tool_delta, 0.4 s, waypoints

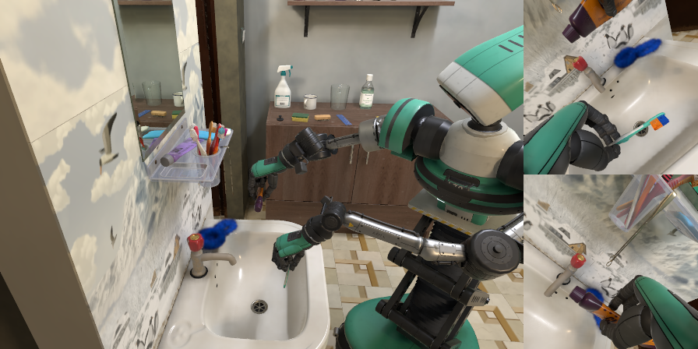R -9 540 844, -16 98 6, -98 -17 7, 1, tips 16 35 123, 16 57 124, 7 45 63, -10 43 56, -22 42 51. L 73 675 701, 0 100 1, 98 0 -20, 2, tips 15 -38 124, 23 -54 126, 6 -54 125, -10 -43 56, -22 -42 50. Camera 1503, 0 48 88, 100 0 0

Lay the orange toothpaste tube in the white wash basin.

R506484598500500500499t501511497i502489496m500499500r500499500l500500500 L498500600500500499498t502487496i498508497m500507497r500501500l501500500
